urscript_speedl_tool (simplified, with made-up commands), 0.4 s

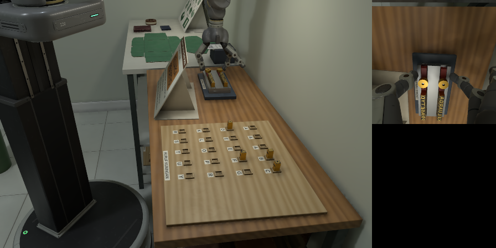R 125 483 1276, 0 100 0, 100 0 8, 76, tips 0 -51 176, 30 124 157, 0 48 178, -30 124 157. Base. Camera 1372, 0 53 85, 100 0 0

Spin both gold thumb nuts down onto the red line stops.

speedl(in_tool([-0.074, -0.041, 0.008, 0.00, 0.00, 0.00]), a=5)
rq_move(127)
set_thumb([0.000, 0.000, 0.000])
set_index([0.000, 0.000, 0.000])
set_middle([0.000, 0.000, 0.000])
set_ring([0.000, 0.000, 0.000])
set_base([0.000, 0.000, 0.003])
